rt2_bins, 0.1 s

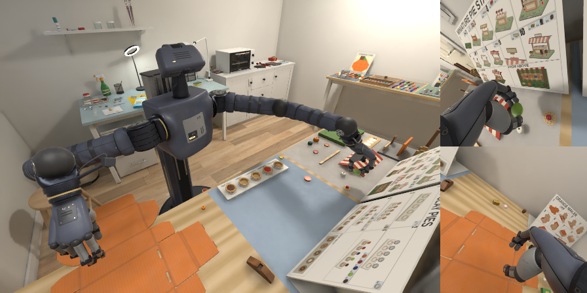R 311 -519 171, 0 1 -100, 93 -37 0, 39, tips 15 20 125, 23 74 126, 6 74 126, -10 40 66, -21 39 60. L 762 330 70, 0 0 -100, -88 -48 0, 26, tips 15 -25 124, 24 -67 125, 6 -66 125, -10 -40 61, -21 -39 56. Base. Camera 701 -494 621, -54 62 -57, 76 64 -3

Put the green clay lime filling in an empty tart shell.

0 128 128 128 128 128 128 150 128 128 128 128 128 128 128 128 128 128 128 128 128 128 128 115 116 132 128 128 121 225 128 128 128 128 128 128 128 128 128 128 128 128 128 128 128 128 128 128
